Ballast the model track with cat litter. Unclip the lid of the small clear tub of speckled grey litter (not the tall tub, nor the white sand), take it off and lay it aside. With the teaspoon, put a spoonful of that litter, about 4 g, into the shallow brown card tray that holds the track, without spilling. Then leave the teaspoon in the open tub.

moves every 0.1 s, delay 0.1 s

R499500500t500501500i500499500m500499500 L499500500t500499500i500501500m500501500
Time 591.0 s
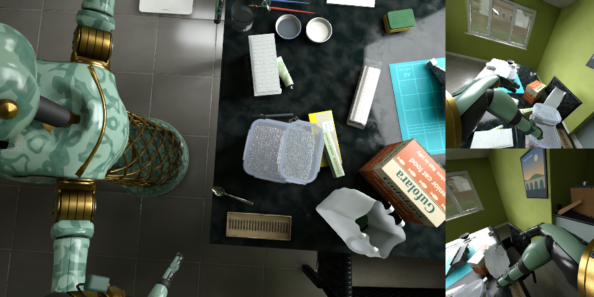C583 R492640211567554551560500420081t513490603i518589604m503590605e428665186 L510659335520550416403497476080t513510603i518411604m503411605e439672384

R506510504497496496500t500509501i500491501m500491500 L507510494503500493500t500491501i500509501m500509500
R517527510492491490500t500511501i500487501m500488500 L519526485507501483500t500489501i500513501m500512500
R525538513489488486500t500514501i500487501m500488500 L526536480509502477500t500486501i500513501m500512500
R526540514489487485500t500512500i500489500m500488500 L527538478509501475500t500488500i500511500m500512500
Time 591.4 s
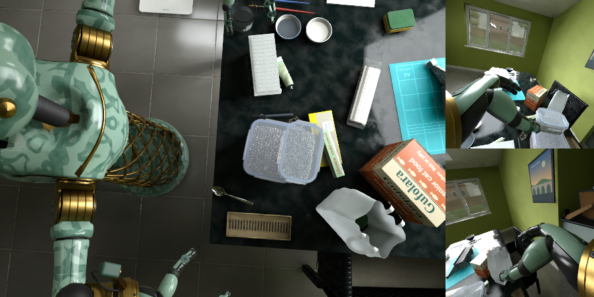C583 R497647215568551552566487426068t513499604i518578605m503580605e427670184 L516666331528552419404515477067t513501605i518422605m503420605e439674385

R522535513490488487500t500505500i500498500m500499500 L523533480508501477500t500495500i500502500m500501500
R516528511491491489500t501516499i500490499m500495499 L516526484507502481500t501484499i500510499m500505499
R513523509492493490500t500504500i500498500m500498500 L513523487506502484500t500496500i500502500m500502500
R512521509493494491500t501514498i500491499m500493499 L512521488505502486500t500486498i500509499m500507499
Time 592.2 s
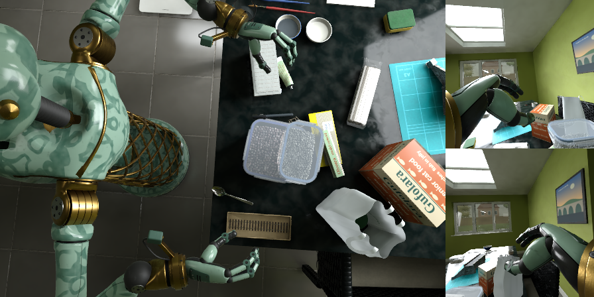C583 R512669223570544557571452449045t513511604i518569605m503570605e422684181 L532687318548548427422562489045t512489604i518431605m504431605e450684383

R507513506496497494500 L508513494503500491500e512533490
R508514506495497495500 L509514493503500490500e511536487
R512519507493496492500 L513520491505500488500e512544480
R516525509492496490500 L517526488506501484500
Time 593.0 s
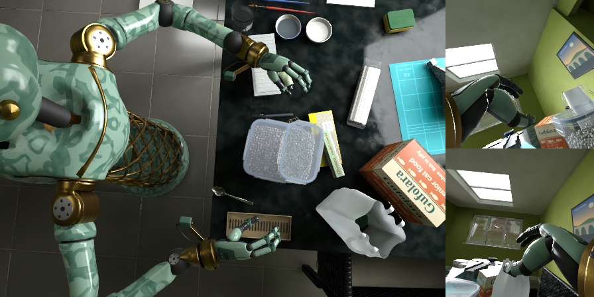C583 R525688230574537557560426470048t513509604i518570605m503570605e431686182 L547706308564536432453588502048t512491604i518430605m503430605e460717366

R514523511492497489500 L516524486506501484500
R513522510493497491500e522517510 L515522488506500485500
R514523510493497491500 L513520490505500486500
R518529512491497488500 L506512494503500492500
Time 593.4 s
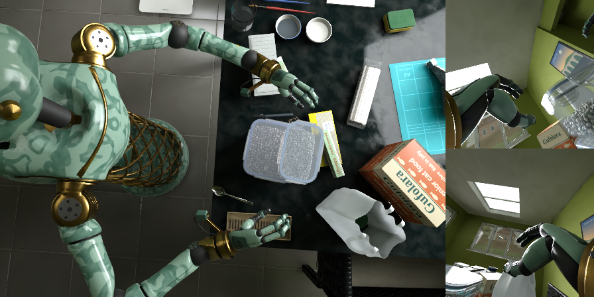C583 R532699234576532557549415482048t513509604i518570605m503570605e442692185 L555716302571525434477597511048t512491604i518430605m503430605e468720352

R523535515490497486500 L500503499502500498500
R524538517490497486500
R522536517491497486500
R512522511494498491500
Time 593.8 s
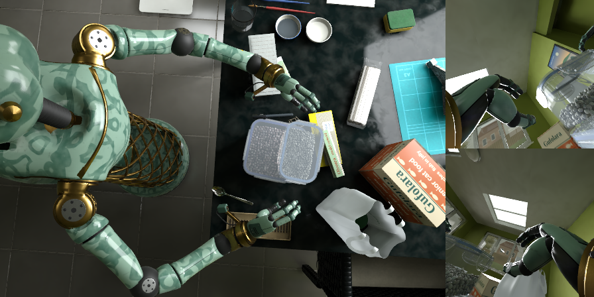C583 R543715240579523557530405497048t513509604i518570605m503570605e456701195 L557718301572523434481597514048t512491604i518430605m503430605e471718346

R502507504
L496499500
R498498499
hold
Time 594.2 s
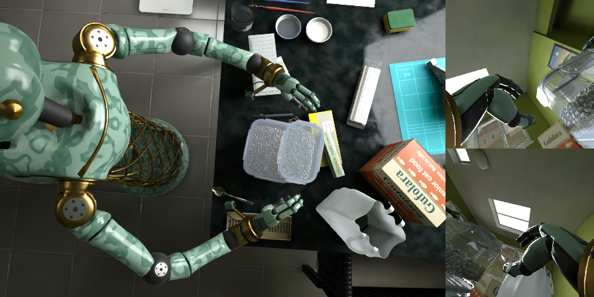C583 R545718242579521558525403500048t513509604i518570605m503570605e461705202 L557718302572523434481597514048t512491604i518430605m503430605e471718347

hold
hold
R498499502 L497499501
R497498502 L495498501
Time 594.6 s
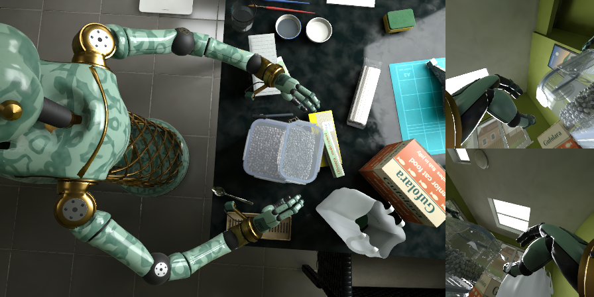C583 R545718242579521557525403500048t513509604i518570605m503570605e461705202 L557718301572523434481597514048t512491604i518430605m503430605e471718346

hold
L496498501
hold
hold
R501503510 L497503492
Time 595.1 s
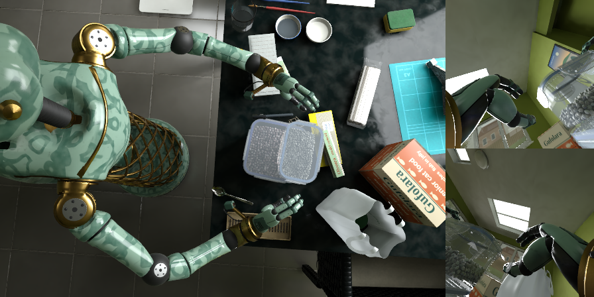C583 R545718242579521557525403500048t513509604i518570605m503570605e461705202 L556718302572523434481597514048t512491604i518430605m503430605e471719348

R504506519 L496505483
R504505520 L496505482e506497487
R503503517 L496503485
R501501515 L495500488
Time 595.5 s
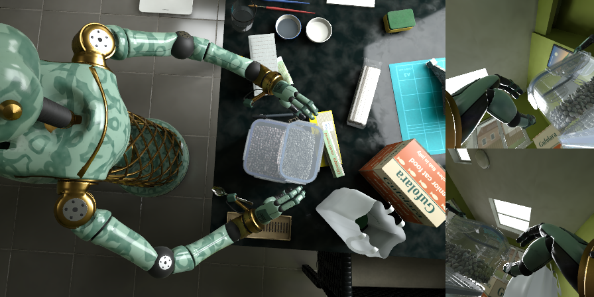C583 R547720249579521557525403500048t513509604i518570605m503570605e463707206 L556720296572523434481597514048t512491604i518430605m503430605e471719344

R500499513 L494499489
R499499508 L495499494
hold
hold
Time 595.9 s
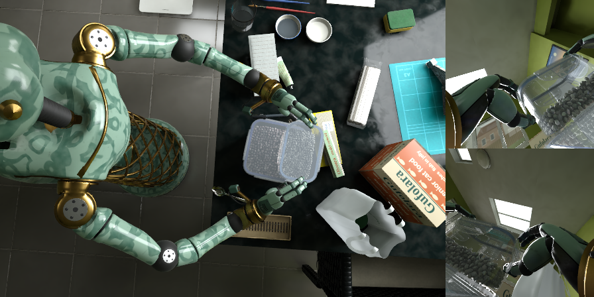C583 R548721253579521557525403500048t513509604i518570605m503570605e465708209 L555721291572523434481597514048t512491604i518430605m503430605e471719343

Rt500505500i500496500m500496500 Lt501495500i500504500m500504500
Rt500513500i500488500m500488500 Lt501487500i500512500m500512500
Ri500488500 Li500512500
Rt500511500i500489500m500489500 Lt500492500
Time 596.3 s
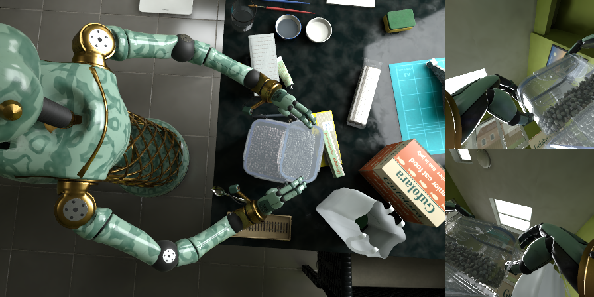C583 R548721253579521557525403500034t512516605i518562605m503562605e465708209 L555721291572523434481597514033t513484605i518437606m504438605e471719342

Rt501507499i500496499m500499500 Lt501494499i500504499m500500499
Rt502516495i499492497m500497498 Lt502482494i499512496m500503498
R498499501499500500500t503523492i499488495m500495497 Lt502479493i499514496m500505498
R498498501496500501500t503522493 L497498501504500499500t502478493i499517495m500509498
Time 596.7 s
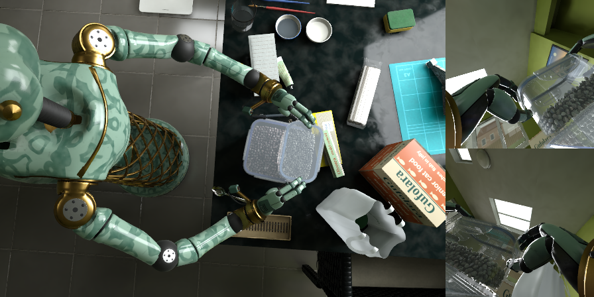C583 R548721253579521557525403501029t512519604i518559605m503561605e465708209 L555721291572523434481597514027t513479604i518439605m503439604e471719342

R497498500492500502500t503523493i500484496m500491498 L497498501508500498500e505490506
R497498500490500502500 L497499502509500498500i500518495m500509498
R498499500490500502500t502514496i500485496m501489497 L498501502510500499500i500517494m500510496
R499501500490500503500t501509497i499484495m501489496e498496495 L498501502510500499500t502489496i500518494e504489507
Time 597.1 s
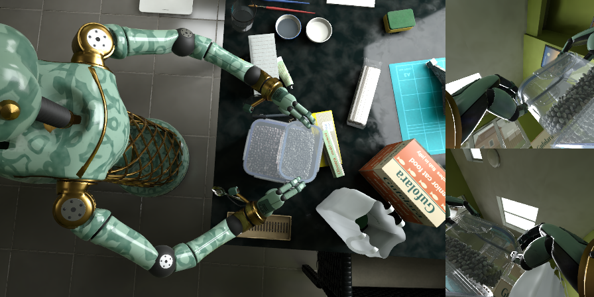C583 R548720253579529554527404512012t513533601i518555604m503558605e465705207 L555720291572528437484596524012t513467601i517443605m503442604e473717345

R499501500491500503500t501513495i499481493m501486495 L498502503510500499500t502487495i500520493m501512496
R498502500494500502500t501512496i499482494m500487496 Lt501488495m501511497
Rt501509497i499485494m500489496 Lt500490497i499515496m501509498
Rt502501500i499490497m499494498 L499504501t499492497i498513496m500507498
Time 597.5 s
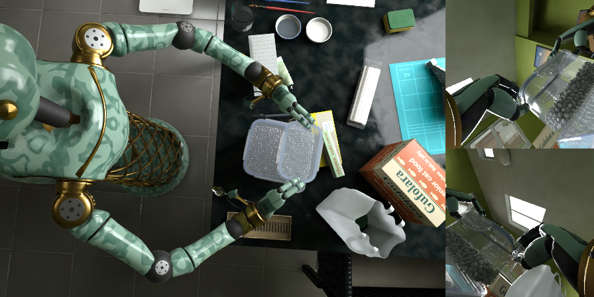C583 R548719253578535551528406521006t511536600i518553604m504555604e464702204 L555719292573533440486593534011t515468602i519444605m504444604e473713348

Rt502497502i500493498m500496499 Lt498496499i499511497m500504499
R499505500t502494502i500495499m500497499 Lt498499499i500509497m500503499
Rt502493502i500496499m500497499 Lt498501500i500508498
Ri500498500m500499500 Lt498502500i499507498m500504499
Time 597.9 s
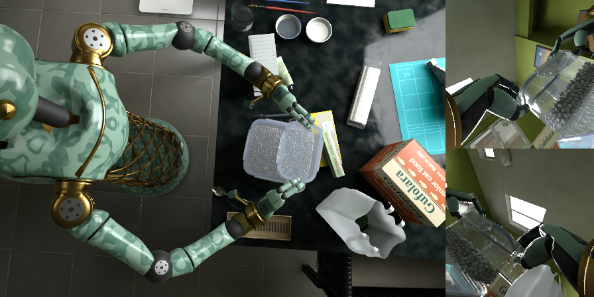C583 R547719253578536551529407521010t512533602i517554605m504556605e464702204 L555719292573533440486593534013t513470602i518444605m504444604e474713348

R500500501500500500500t501492502i501500500 L499500501500500500500t499501501i499509498
Rm500497501
Rt500497501m500497500 Lt501495499i500507499m500503500
Ri500499500 Lt502493498
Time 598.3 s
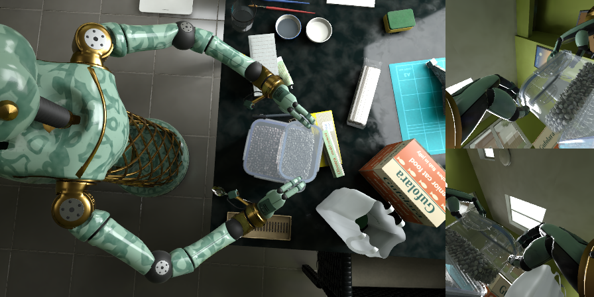C583 R548719253578535551528406521019t513524604i518555605m504556606e464702204 L555719292573533440486593534013t512472603i517446605m504445604e474713348

hold
R499500501m500497499 L498499501500500500500i500507498
Lt501495498
R498500501i499499499m500497499 Lt501493498i500508498m500504499
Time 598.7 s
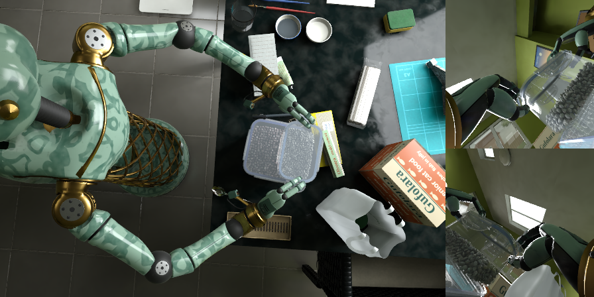C583 R548719253578535551528406521018t513524604i518555606m504556605e463702204 L555719292573533440486593534012t513471603i518446605m503446605e473713349

hold
R498499501m500497499
hold
Rm500497499
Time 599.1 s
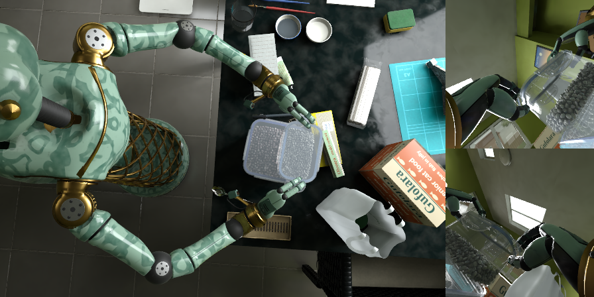C583 R548718253578536551529407521018t513524604i517554605m504555605e463702203 L555718292573532440486593534012t513471603i518446605m503446605e473713349

hold
hold
Rt500491500i500509501m499507500 Lt500496499i499504499m500501500
Rm499509500 Lt500499500i500501500m500501500
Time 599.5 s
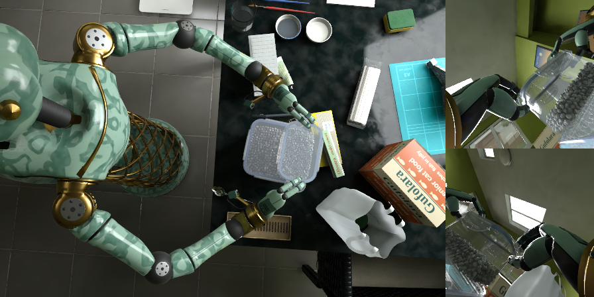C583 R548718253578536551529407521018t513524604i517554605m503555605e463702203 L555718292573532440486593534012t513471603i518446605m503446605e473713349

Rm500509500 L498499500t500501500i500499500m500499500
Lt500503500i500497500m500497500
Rm501501500 Lt500504500i500496500m500496500
Lt500508500i500493500m500492500
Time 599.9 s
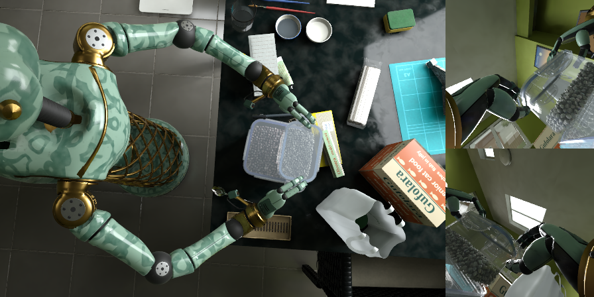C583 R548719253578536551529407521035t513516604i517563606m503564605e463702203 L555718292573533440486593534016t513473603i518444606m503444605e473713349

Lt500510501i500493500m500493500
hold
Lt500505500
Lt500503500
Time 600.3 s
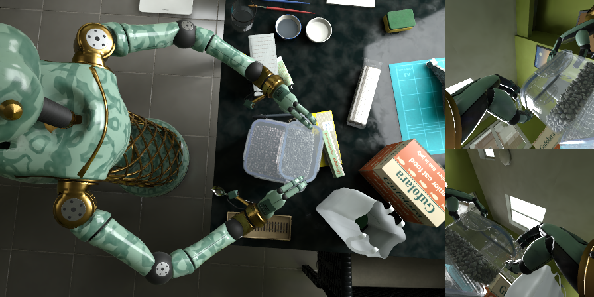C583 R548719253578536551529407521035t513515604i517563606m504563605e463702203 L555718292573533440486593534033t512482604i518436606m503437605e473713349

hold
hold
R497501497 L498501504
R496504490499500501500 L499505511501500501500
R495506485 L501506517
